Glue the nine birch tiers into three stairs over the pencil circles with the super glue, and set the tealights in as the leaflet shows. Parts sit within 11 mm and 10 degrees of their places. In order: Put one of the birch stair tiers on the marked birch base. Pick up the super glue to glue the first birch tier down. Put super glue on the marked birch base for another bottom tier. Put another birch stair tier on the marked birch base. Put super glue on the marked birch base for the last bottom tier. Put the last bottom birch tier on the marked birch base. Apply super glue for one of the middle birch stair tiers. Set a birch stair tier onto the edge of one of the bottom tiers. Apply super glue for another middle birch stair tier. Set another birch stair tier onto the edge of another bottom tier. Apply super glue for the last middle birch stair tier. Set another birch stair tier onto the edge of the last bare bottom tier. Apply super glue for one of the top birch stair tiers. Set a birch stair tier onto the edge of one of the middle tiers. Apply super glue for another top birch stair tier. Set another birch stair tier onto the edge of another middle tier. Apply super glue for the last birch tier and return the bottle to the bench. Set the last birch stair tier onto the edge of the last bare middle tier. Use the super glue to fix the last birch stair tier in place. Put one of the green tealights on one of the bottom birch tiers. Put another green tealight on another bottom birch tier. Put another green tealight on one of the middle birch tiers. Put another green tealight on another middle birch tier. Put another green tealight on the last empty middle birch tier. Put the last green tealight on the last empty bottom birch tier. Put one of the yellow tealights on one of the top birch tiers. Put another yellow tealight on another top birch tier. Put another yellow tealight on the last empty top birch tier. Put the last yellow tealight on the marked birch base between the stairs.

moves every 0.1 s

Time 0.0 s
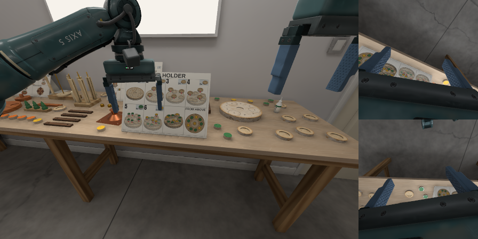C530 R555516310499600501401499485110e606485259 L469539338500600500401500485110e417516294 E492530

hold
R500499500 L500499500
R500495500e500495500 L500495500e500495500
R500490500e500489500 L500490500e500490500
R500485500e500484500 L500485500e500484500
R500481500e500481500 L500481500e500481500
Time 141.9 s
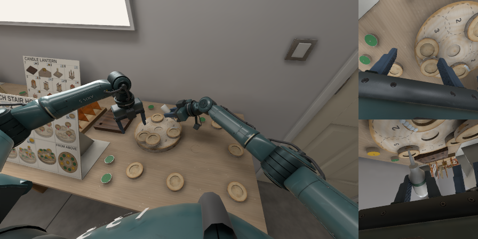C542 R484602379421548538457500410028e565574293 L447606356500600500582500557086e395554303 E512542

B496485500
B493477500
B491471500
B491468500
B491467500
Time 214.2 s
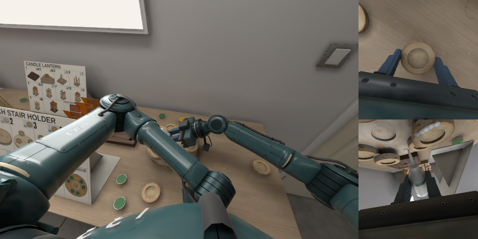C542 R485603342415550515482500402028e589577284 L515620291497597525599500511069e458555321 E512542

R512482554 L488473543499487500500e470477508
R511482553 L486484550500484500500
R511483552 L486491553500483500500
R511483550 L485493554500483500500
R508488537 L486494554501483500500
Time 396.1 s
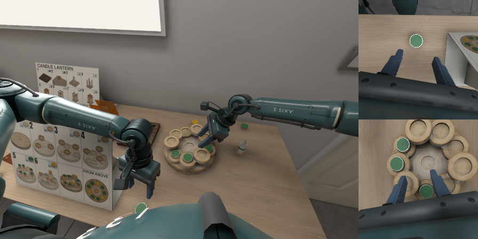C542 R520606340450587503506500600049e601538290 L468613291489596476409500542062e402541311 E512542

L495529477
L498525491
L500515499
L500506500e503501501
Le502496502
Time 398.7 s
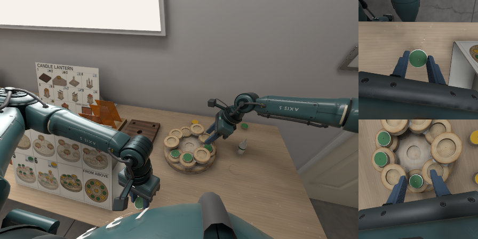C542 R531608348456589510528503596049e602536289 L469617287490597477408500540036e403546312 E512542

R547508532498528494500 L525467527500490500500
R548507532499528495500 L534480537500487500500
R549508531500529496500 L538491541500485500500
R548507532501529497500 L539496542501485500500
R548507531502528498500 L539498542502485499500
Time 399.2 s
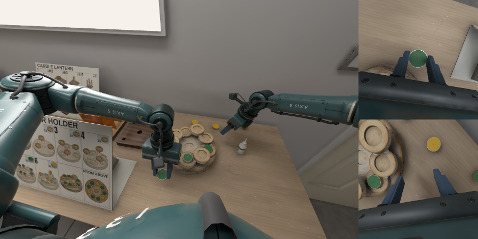C542 R556612365473592528572500569062e604534288 L487609307495597476401499517036e415540318 E512542

R548507531503528499500 L539498543502485499500
R548507531504528499500 L539498542501485499500e533498510
R548507532505529500500 L539498542500485500500
R548509531506528502500 L539497543500484500500
R546511530506526503500 L539497543501484499500
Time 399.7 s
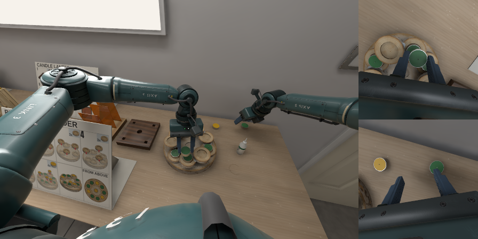C542 R581615382490589545597499525062e602537289 L507607329502597475401499489036e433539323 E512542

R534515523505520502500 L539498543501485499500
R521517515504513501500 L539498543500485499500
R510513507503506500500 L539500543499485499500
L538503542500485500500
L530509533500488500500
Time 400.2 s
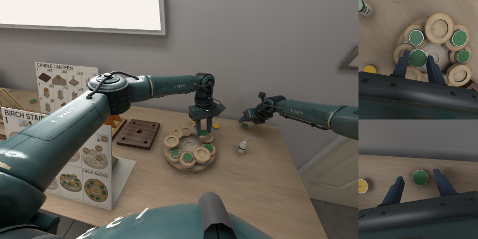C542 R589621387496587550600500508062e599544291 L526607351509596475407499463036e457542323 E512542

R500500500500500500500 L520514522501492500500
L509512511
R499500500 L502505504501499500500
hold
hold
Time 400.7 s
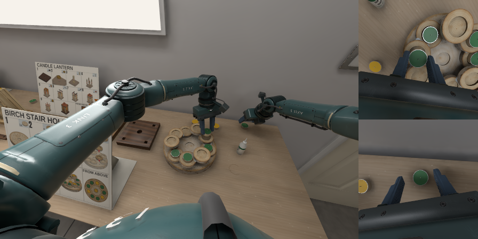C542 R589621387496587550600500508062e599544291 L530611355511597477409500458036e467545321 E512542

R501509500 L500511499
R501518499 L500521499
R501522499 L500521499
R500516501 L500512500
R500509500 L500505500
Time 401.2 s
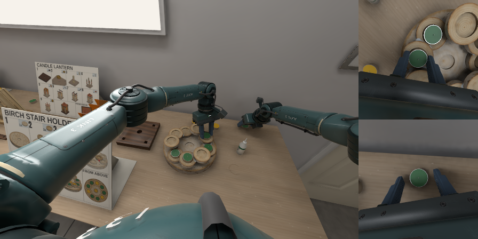C542 R590629387496587550600500508062e597549292 L530618355511597477409500458036e468549320 E512542

hold
hold
R500500500500500500463
hold
hold
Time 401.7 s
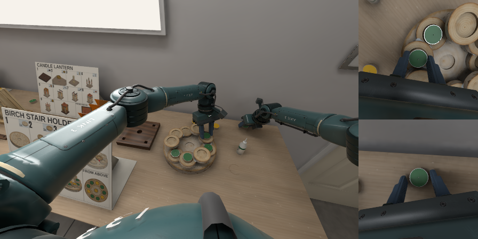C542 R590629387496587550600500508044e596550292 L530618355511597477409500458036e468549320 E512542

hold
hold
hold
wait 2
L500502500500500500514
L500502500500500500513
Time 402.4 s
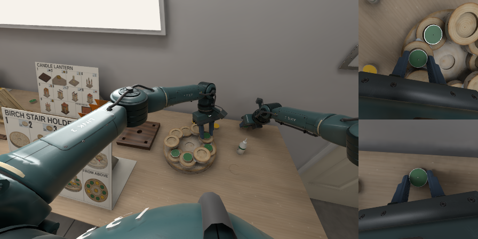C542 R590629387496587550600500508036e596550292 L530618355511597477409500458042e468549320 E512542

hold
hold
R499491500 L497492502500499500500
R497475500e506478499 L491479505500498500500
R488463498500501500500e507465499 L479474511500495500500
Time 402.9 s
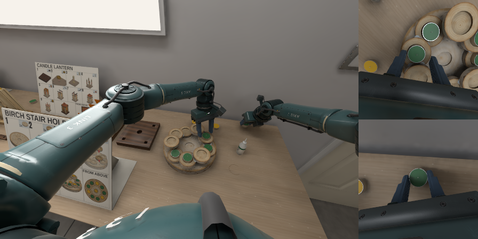C542 R589623387496586550600500508036e598547291 L527614356511597477410500457049e466548321 E512542

R471463493500502500500e505461500 L465480517500492500500
R457473488499502500500e501469500 L454490522500490500500
R450483487499503500500e497481501 L451494525500489500500
R446490487500503500500e491489505 L452496525500488500500
R445493486500503500500 L452497525500488500500
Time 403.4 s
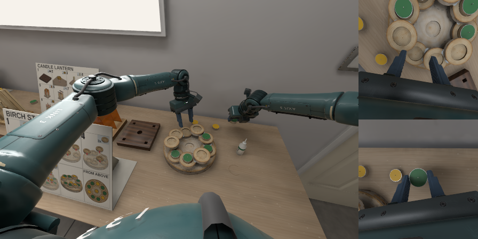C542 R565612380499587550600500504036e597533292 L503609368515597480420500440049e447544324 E512542

R444494486500503500500 L451497526500489500500
R444494486500503500500 L451496526500489500500
R445495486500503501500 L454496524500489500500
R446494487500503501500 L457497522500490500500
R446494487500503500500e468493511 L465498518500492500500
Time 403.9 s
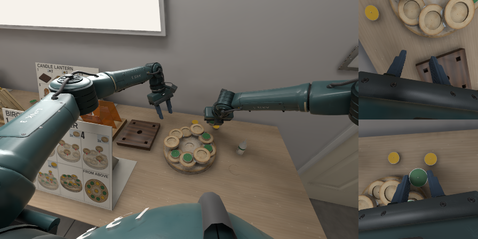C542 R536609373501587550600500498036e585528297 L479607380519597483433500426049e434543323 E512542

R445494486500503500500e464493511 L477499512499494500500
R445494486500503500500e461495510 L488499506
R445494486500503500500 L496500502
R445495486500502500500
R445496486500502500500
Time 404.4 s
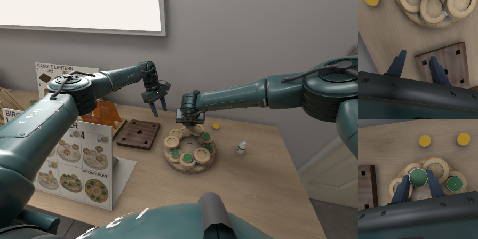C542 R507606365504587550600500493036e565526302 L474607382520596483436500423049e434543323 E512542

R452502488500502500500
R465510491500502500500
R480512495
R492507498
hold
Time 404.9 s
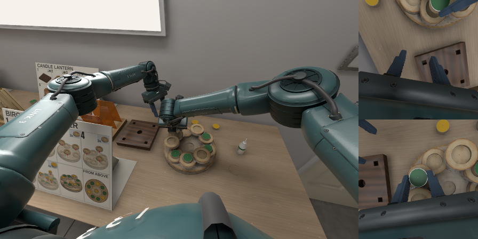C542 R494610361505587549600500491036e552530302 L474607382520597483436500423049e434543323 E512542

R500500500
hold
R500506500
R500516500e501516501
R500520500e501520501
R500516500
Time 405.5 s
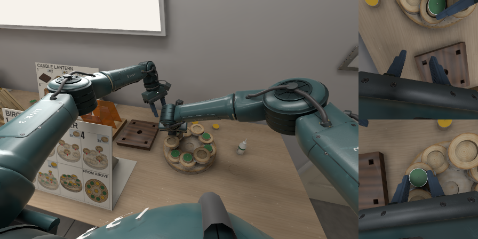C542 R494616361505587549600500491036e552535303 L474607382520597483436500423049e434543323 E512542

R500509500
hold
hold
hold
R500501500500500500514
R500501500500501500513
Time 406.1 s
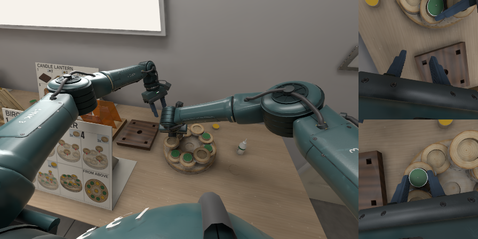C542 R494617361505587550600500491042e551537303 L474607382520597483436500423049e434543323 E512542

hold
hold
R500493496 L498492501
R501482490 L494479501
R503469483 L489463501
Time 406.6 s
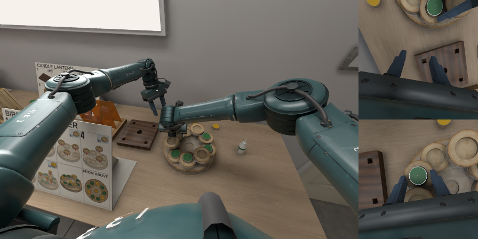C542 R494614359505587550600500490049e553534303 L473603382520597483436500423049e432541323 E512542

R504459478 L486453501
R504453475 L485448501
R504451474500500500500 L484447501
R505452473 L484448501
R505452474e514464489 L485449502
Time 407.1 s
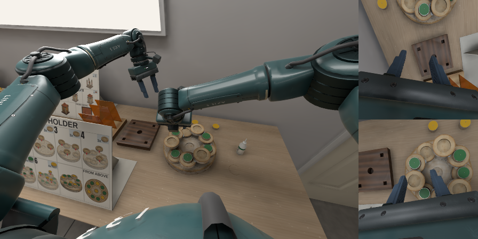C542 R497591346505586550600500491049e562517300 L465577383520596483436500423049e428529322 E512542

R504452474 L488458501
R504451474 L492470501
R504454475 L495485500
R504457477 L498494501
R503465481
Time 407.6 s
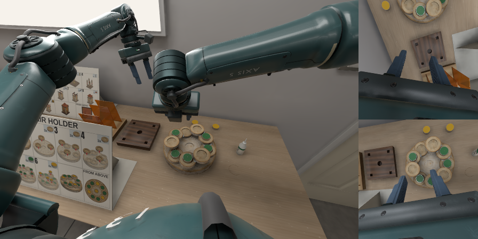C542 R499566333505586550600500491049e568501293 L461563383520596483436500423049e430523322 E512542

R502477487
R501489494
R500496498
hold
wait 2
B500501500
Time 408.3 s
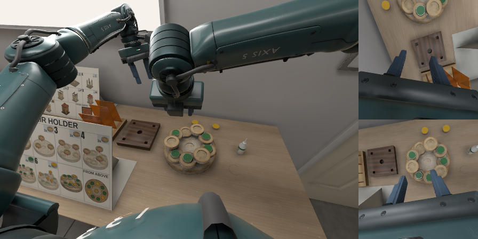C542 R499560329505587550600500491049e570498291 L461563383520596483436500423049e430523322 E512542

B500503500
B500505500
B500507500
B500509500
B500510500
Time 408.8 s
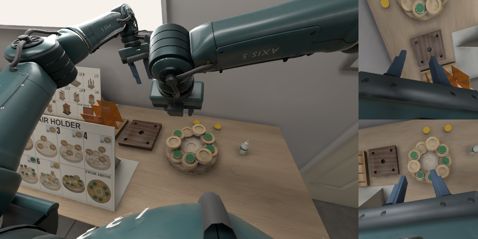C542 R499560329505587550600500491049e570498291 L461563383520596483436500423049e430523322 E512542

B500512500
B500513500
B500515500
B500517500
B500518500
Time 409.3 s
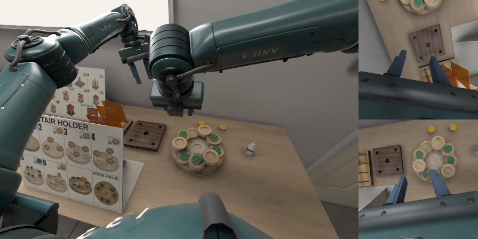C542 R499560329505587550600500491049e570498291 L461563383520596483436500423049e430523322 E512542

B500520500
B501521501
B501523501
B500524500
B500526500
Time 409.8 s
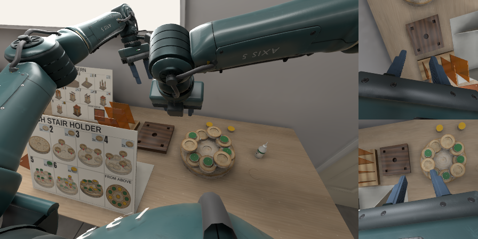C542 R499560329505587550600500491049e570498291 L461563383520596483436500423049e430523321 E512542

B500527500
B500528500
B500529500
B500531500
B500533501
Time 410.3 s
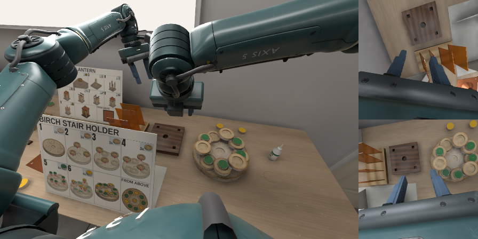C542 R499560329505587550600500491049e569498291 L461563383520596483436500423049e430523322 E512542

B501533501
B501534500
B500535500
B500536500
B500537500
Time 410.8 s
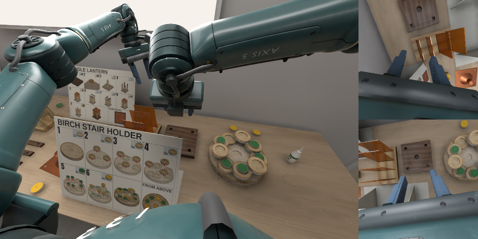C542 R499560329505587550600500491049e570498291 L461563383520596483436500423049e430523322 E512542

B500537500
B500538501
B501540501
B501540500
B500541500
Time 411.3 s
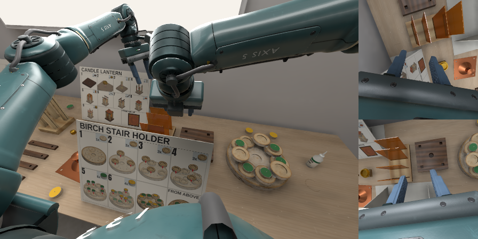C542 R499560329505587550600500491049e568498292 L461563383520596483436500423049e428523322 E512542

B500541500
B500541500
B501541500
B500542501
B500542501
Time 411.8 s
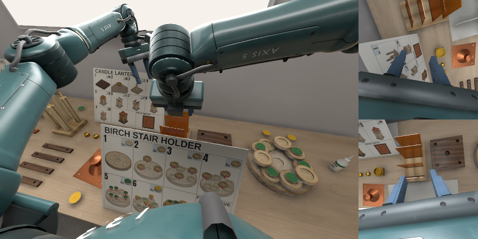C542 R499560329505587550600500491049e570498291 L461563383520596483436500423049e430523321 E512542

B500543500
B501543500
B501543500
L500500500 B500543501
B500542501
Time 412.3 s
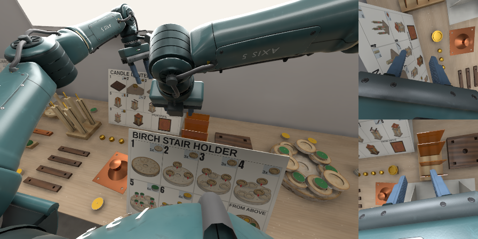C542 R499560329505587550600500491049e570498291 L461563383520596483436500423049e430523321 E512542

B500542500
B501542500
B500542500
B500541501
B500541500
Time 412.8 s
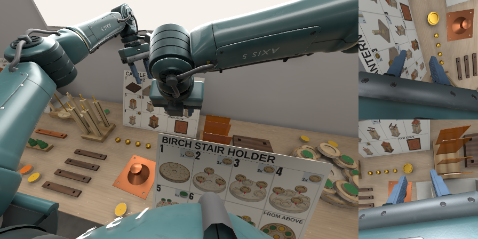C542 R499560329505587550600500491049e570498291 L461563383520596483436500423049e430523321 E512542

B501541500
B501539500
B500539501
B500539501
B500538500
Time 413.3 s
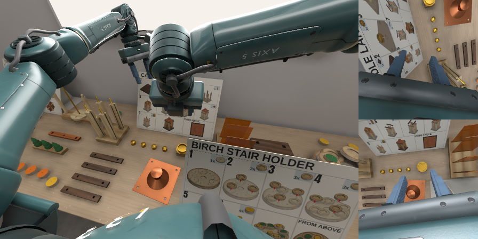C542 R499560329505587550600500491049e570498291 L461563383520596483436500423049e430523322 E512542

B500537500
B500536500
B501535500
B501534500
B500533501
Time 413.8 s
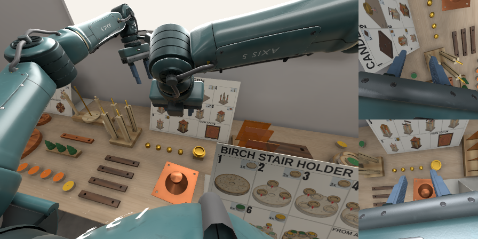C542 R499560329505587550600500491049e570498291 L461563383520596483436500423049e430523322 E512542

B500531501
B500530500
B500529500
B500528500
B500527500
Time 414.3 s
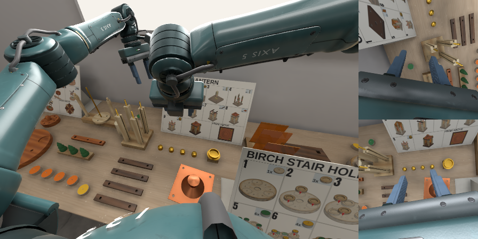C542 R499560329505587550600500491049e568498291 L461563383520596483436500423049e429523322 E512542

B500526500
B500524500
B501522500
B501521500
B500520501
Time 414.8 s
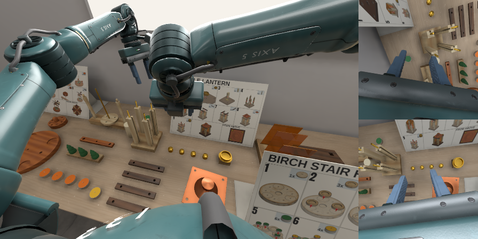C542 R499560329505587550600500491049e570498291 L461563383520596483436500423049e430523322 E512542

B500518501
B500516500
B500514500
B500513500
B500512500
